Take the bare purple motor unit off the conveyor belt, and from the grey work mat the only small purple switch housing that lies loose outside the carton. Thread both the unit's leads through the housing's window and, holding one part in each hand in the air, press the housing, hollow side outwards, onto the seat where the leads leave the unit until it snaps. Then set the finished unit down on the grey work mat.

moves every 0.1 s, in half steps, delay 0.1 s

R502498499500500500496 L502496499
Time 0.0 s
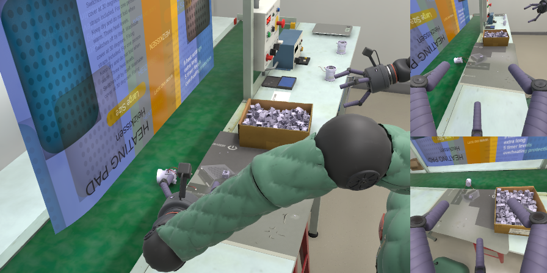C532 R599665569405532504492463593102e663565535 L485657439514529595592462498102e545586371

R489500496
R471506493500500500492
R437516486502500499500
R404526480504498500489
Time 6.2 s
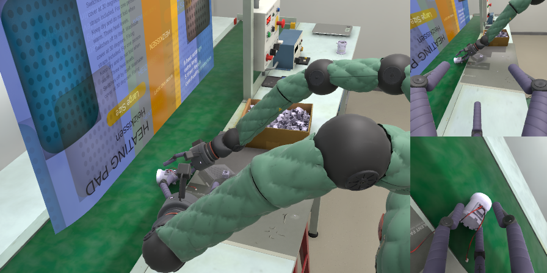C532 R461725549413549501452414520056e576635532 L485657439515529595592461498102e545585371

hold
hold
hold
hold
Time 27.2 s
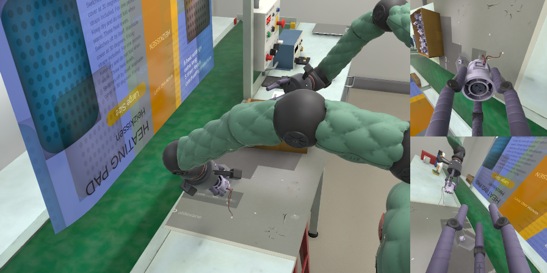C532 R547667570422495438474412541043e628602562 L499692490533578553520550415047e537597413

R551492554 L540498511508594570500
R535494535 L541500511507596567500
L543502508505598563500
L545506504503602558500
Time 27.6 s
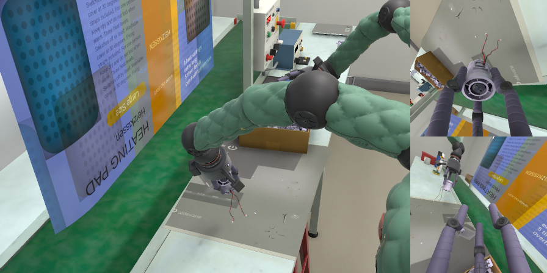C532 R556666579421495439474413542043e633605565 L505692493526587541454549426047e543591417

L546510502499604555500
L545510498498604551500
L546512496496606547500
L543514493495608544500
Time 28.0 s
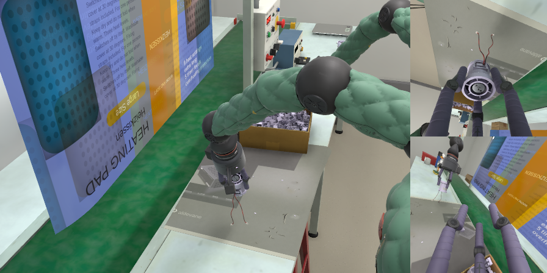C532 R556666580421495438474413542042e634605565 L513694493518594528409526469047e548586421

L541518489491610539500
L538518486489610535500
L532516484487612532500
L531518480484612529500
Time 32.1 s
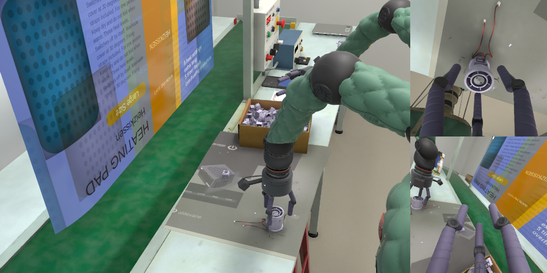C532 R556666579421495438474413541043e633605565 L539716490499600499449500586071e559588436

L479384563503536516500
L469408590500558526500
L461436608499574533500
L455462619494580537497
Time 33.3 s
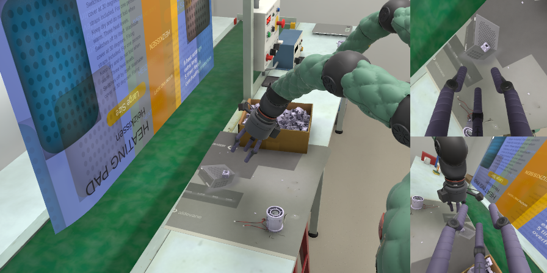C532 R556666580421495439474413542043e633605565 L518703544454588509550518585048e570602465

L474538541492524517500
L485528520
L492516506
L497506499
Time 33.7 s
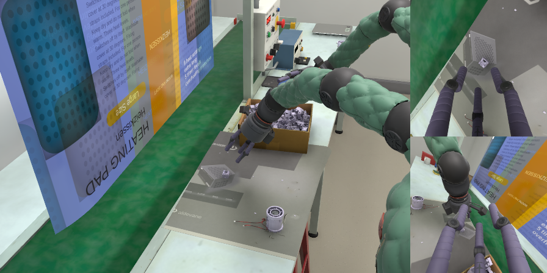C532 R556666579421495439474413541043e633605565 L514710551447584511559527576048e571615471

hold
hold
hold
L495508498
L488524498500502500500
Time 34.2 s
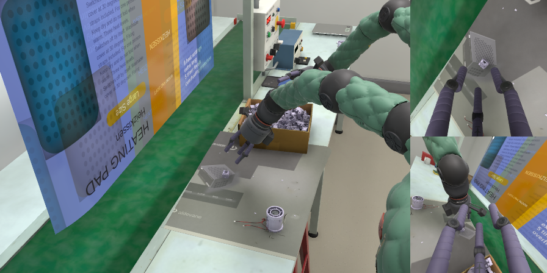C532 R556666579421495439474413541043e633605565 L514710551447584511559527576048e571616471

L478544501500504500500
L471558504501506502497
L468562503
L470558502
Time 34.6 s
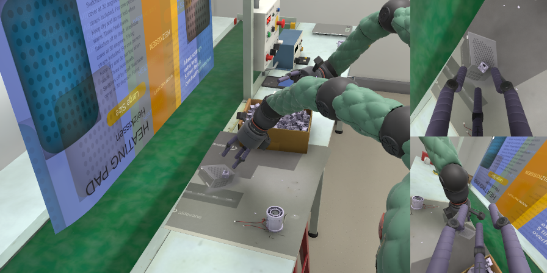C532 R556666579421495439474413541043e633605565 L510718552447584512560527575048e569625473

L473546503
L477536501
L485526500
L491516499
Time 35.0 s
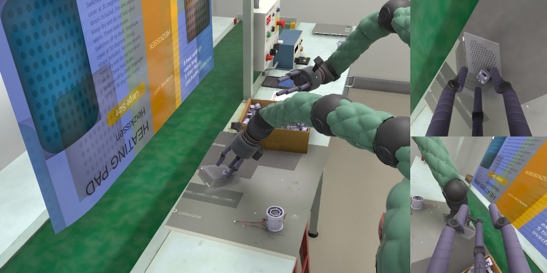C532 R556666579421495439474413541043e633605565 L506726553447584513561527575045e568633473

hold
hold
hold
L500496496500500500460
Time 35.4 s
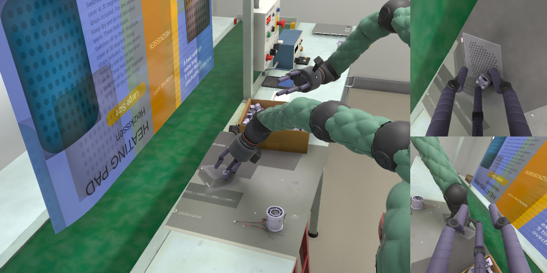C532 R556666579421495439474413541043e633605565 L504728553447584513561527575045e568636474

L501496497500500500460
L501496497500500500460
hold
L503496497500500500465
hold
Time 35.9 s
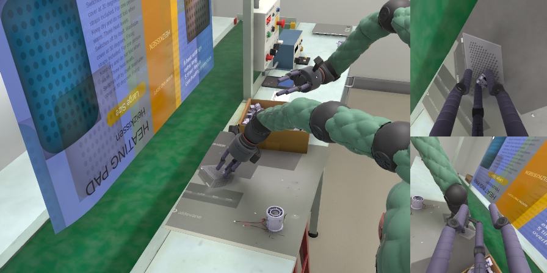C532 R556666579421495439474413541043e633605565 L504728553447584513561527575026e568637474

L502494495
L503482497
L505466496
L507448495
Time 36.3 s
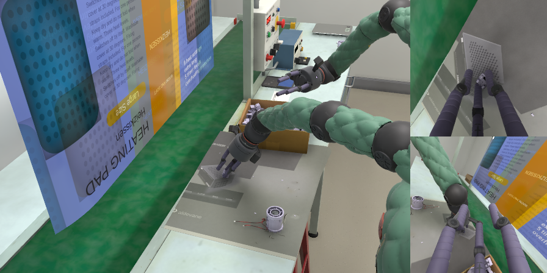C532 R556666579421495439474413541043e633605565 L504728553447584513561527575026e568636474

L508436494
L507440495
L507454495
L505474496
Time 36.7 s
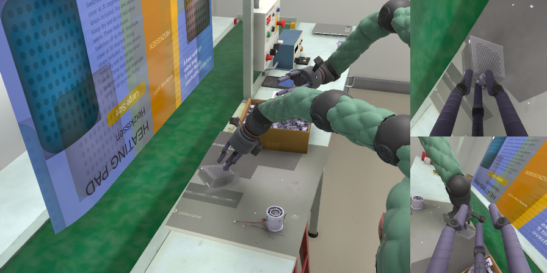C532 R556666579421495438474413541043e633605565 L505719553447584513561527575026e568628473

L503486497
hold
hold
hold
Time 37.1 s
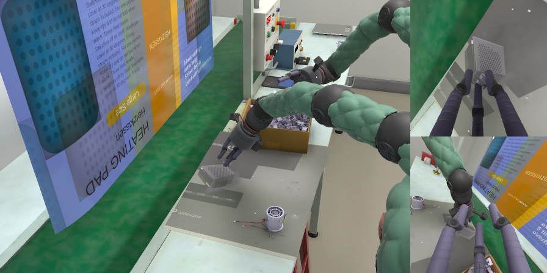C532 R556666579421495439474413541043e633605565 L506716553447584513561527575026e568625472

L502476495
L502450495502500499500
L503410492507492495500
L507382486512480486500
L509370481522458475500
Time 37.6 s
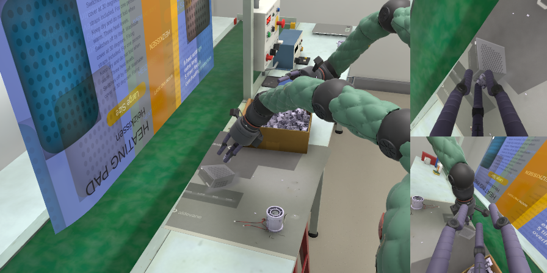C532 R556666579421495438474413542043e633605565 L506710553447584513560526575026e568620471

L514374477530438463500
L517386473533424455500
L518398471532416452500
L519406468529410451500
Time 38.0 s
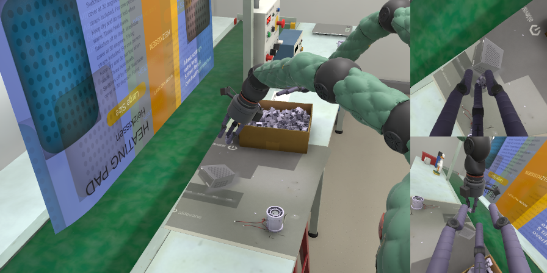C532 R556666579421495438474413541043e633605565 L507690550459590512538505593026e567605466

L519412463524408450500
L522418460521404452500
R499496494 L523426457514404452500
R493498479 L525432457508402453500
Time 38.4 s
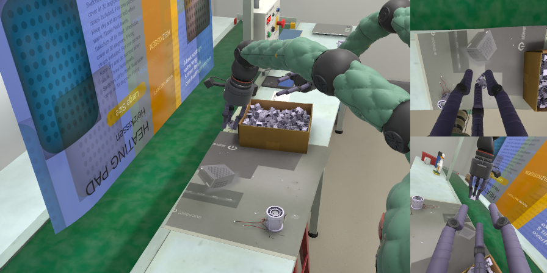C532 R556666579421495438474413541043e633605565 L510675544479597510485487598026e564599462

R484502457498500501500 L524438455503402451500
R468508420495500504500e478486494 L525448452497400451500
R451512386493500509500 L524456450492402451500
R437516364490500513500 L526466450487404454500
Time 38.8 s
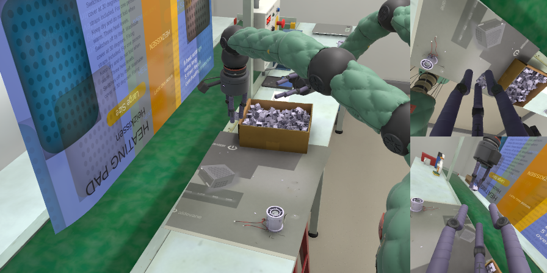C532 R553667574421493439474413542042e632603564 L514665537501600508432495573026e561598459

R428516352487502516500 L525474448484410457500
R423516355485502520500 L528488442483426466500
R421516362483502520500 L530500437485446474500
R425514380485500520500 L526510443489470485500
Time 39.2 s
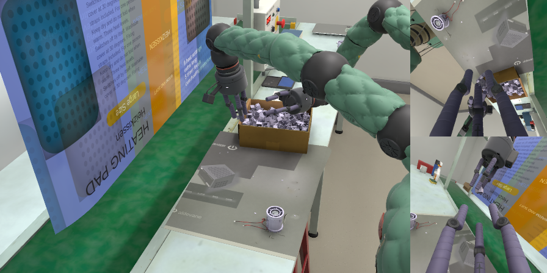C532 R541670551422482440482414548043e623604561 L517661529522597506406519530026e557597455

R432512403487500516500 L520514455
R447508431491500510500 L512510473
R461504456 L507504486
R478500475
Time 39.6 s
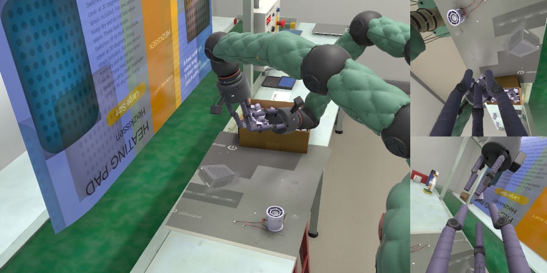C532 R529673534424470442491417555043e610611557 L521663522528596505405527516026e556591449

hold
hold
hold
hold
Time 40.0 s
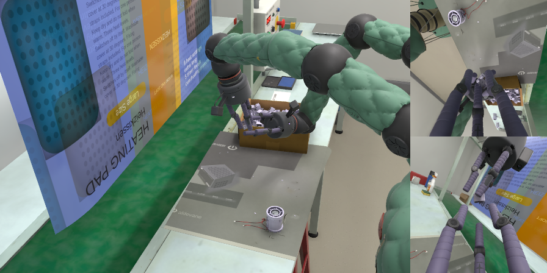C532 R526673531425469442491417556043e608612556 L521663521528596505405527516026e556591448

R492490491501500502500
R481484482
R475480476499500503500
R475480476
R481484480
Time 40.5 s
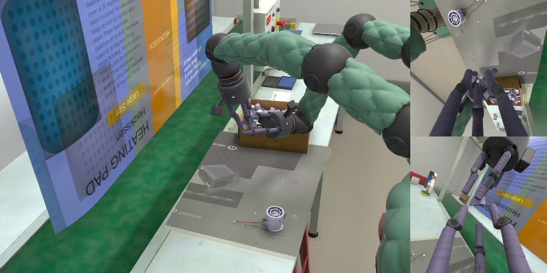C532 R523672529425468442492417556043e606611555 L521663521528596504405527516026e556591448

R487486484
hold
hold
hold
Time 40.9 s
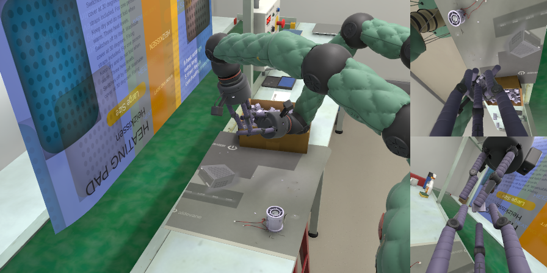C532 R520670527425468442492418556043e604610553 L521663521528596505405527516026e556591449

R501496497500500500460
R501496497500500500460
R501496497500500500460
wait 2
R501496497500500500461
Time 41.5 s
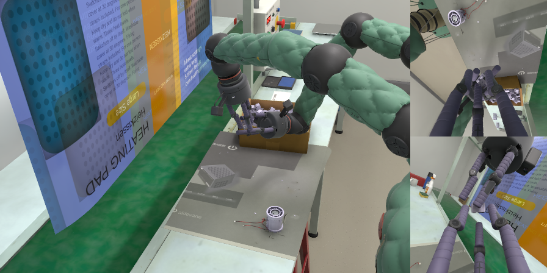C532 R520670527425468442492418556032e604610553 L521663521528596505405527516026e556591449

hold
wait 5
L503496497502500499516
hold
hold
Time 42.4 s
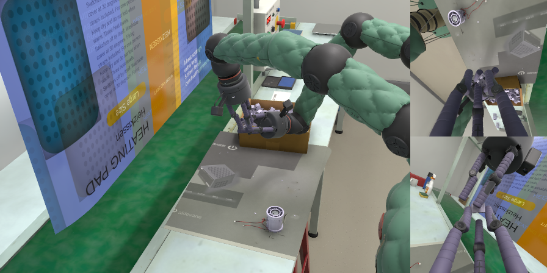C532 R520670527425468442492418556025e604610553 L521664521528596505405527516026e556591448

hold
hold
hold
L501488493
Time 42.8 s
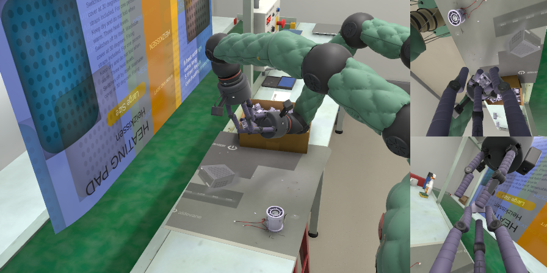C532 R520670527425468443492418556025e604610553 L521663521528596505405527516042e556591448

L501470487
L510456463
L529454431
L549470401502510504500
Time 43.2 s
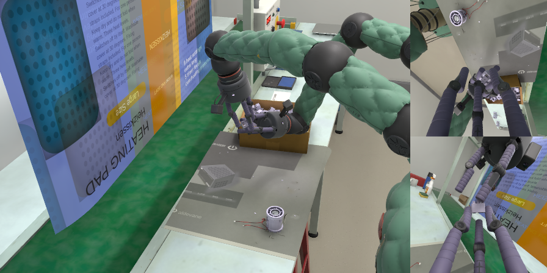C532 R520670527425468443492418557025e604610553 L521659518528596505405527516042e557585443

L563504384507530510500
L570542383510550518507
L566580395509568522500
L557606415508576525516
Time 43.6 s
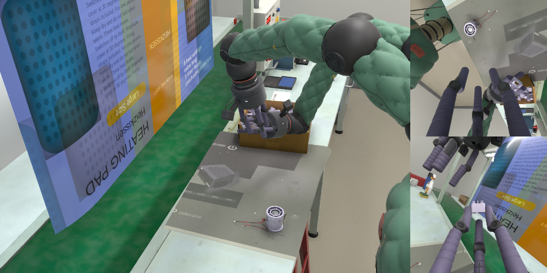C532 R520670526425468442492418556025e604610553 L531661500522597505408519534042e563570427

L545626437507580525500
L533636455506580524523
L523640473503580523500
L514638483502570521503
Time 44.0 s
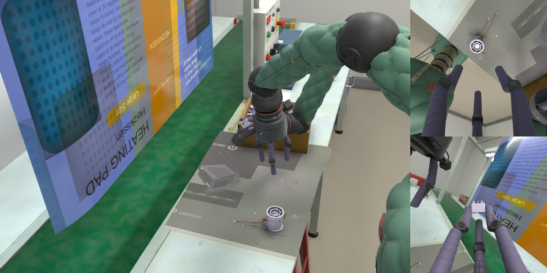C532 R520670527425468443492418556025e604610553 L538680491511599502427507568067e565570425

L509624492501552517500
L505604496500532511500
L501576497
L501550497501506502500
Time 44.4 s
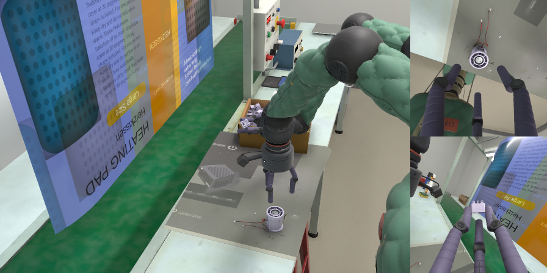C532 R520670527425468443492418557025e604610553 L539702489502600500454501589070e562578432

L501524497
hold
hold
hold
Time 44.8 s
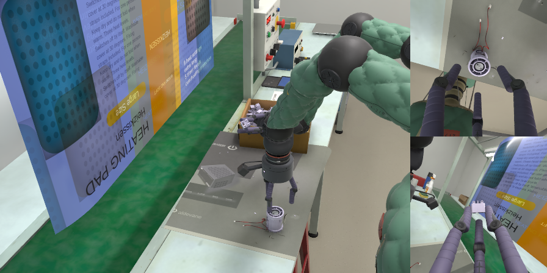C532 R520670527425468443492418556025e604610553 L539708489501600500456501590070e560582434

L499512498501500502500
L497530499
L497554499501502502500
L497568499
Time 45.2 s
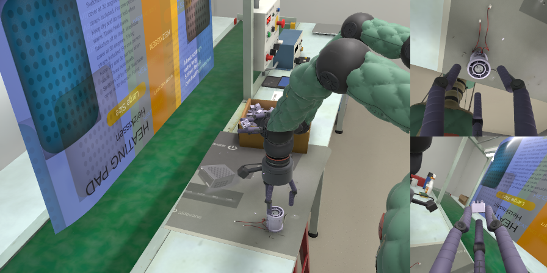C532 R520670527425468443492418556025e604610553 L539711489500600500456500590070e559584435

L502574499
L502570499
L502560499
L501550497
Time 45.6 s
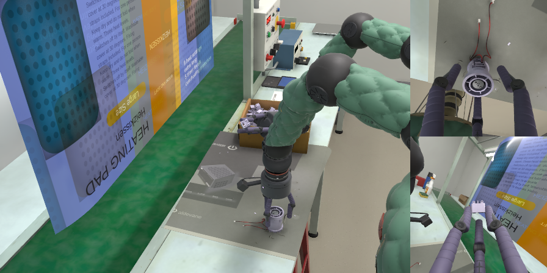C532 R520670527425468443492418556025e604610553 L539724490500600500457500590070e556592438

L501536497
L501522497
L501510497
hold
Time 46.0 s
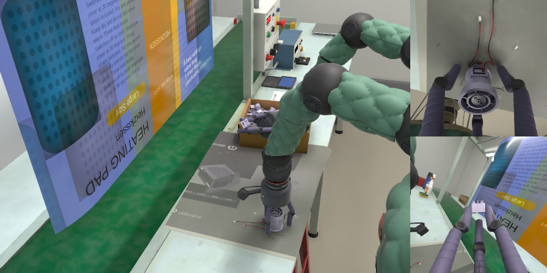C532 R520670527425468443492418556025e604610553 L539730489500600500457500590070e554598440

hold
L501498497500500500460
L501498497500500500460
L501498497500500500460
L501496497501500502460
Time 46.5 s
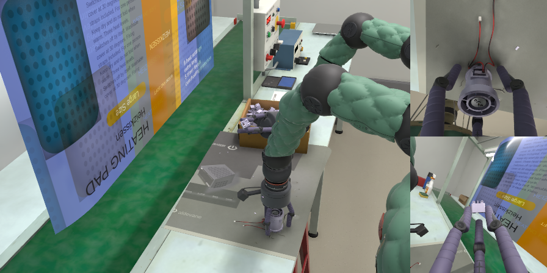C532 R520670527425468443492418556025e604610553 L539731489500600500457500590064e554598441

L501496497501500502460
L501496497500500500490
L502494499500500500490
L502480499500500500490
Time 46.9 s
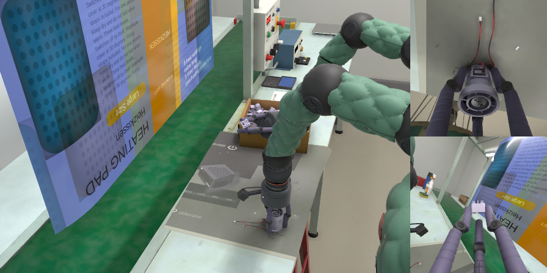C532 R520670527425468443492418556025e604610553 L539731489500600500457500590048e554598441

L502462499
L501436497
L501422497
L501428497
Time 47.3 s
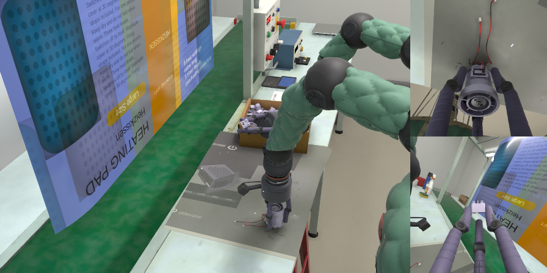C532 R520670527425468443492418557025e604610553 L539724489499600500457500590048e555594439

L501446497
L503468497
hold
hold
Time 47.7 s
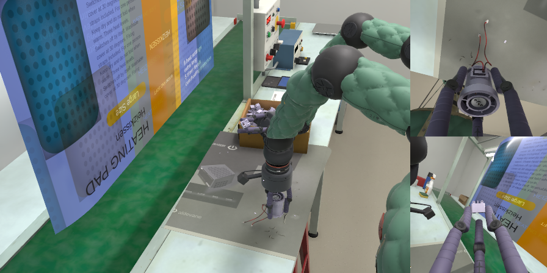C532 R520670527425468443492418556025e604610553 L539716489500600500457500590048e558587436

hold
hold
hold
hold
